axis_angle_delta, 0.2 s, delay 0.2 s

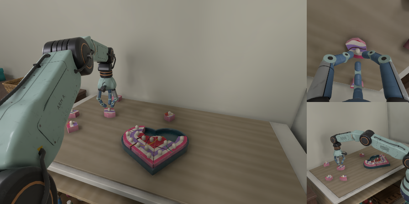R 407 -537 71, 1 0 -100, 99 17 1, 25, tips 0 -21 146, 17 10 146, -18 10 146. Base. Camera -280 -14 452, 55 -73 -40, -79 -61 2

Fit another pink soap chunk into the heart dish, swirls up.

position: -0.3 0.3 0.2; rotation: 0.70 0.70 0.10 0.3; gripper: 2.5; thumb: 0.0 0.0 0.0; index: 0.0 0.0 0.0; middle: 0.0 0.0 0.0
base: 0.0 0.0 0.0
